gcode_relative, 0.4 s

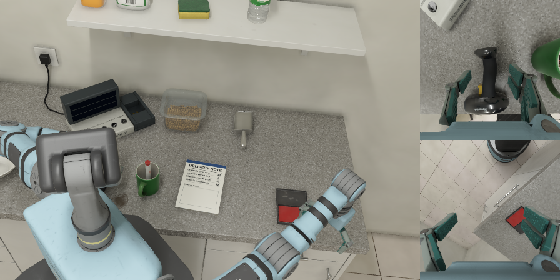R 553 -212 216, 0 0 -100, 0 100 0, 120. L 245 422 83, 11 28 -95, 59 -79 -16, 75. Camera -112 -396 1228, 48 47 -75, 75 -65 7

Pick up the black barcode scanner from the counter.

T2 G91 G1 X-14.9 Y-1.8 Z-40.2 A-0.2 B0.6 C0.0 S75.3
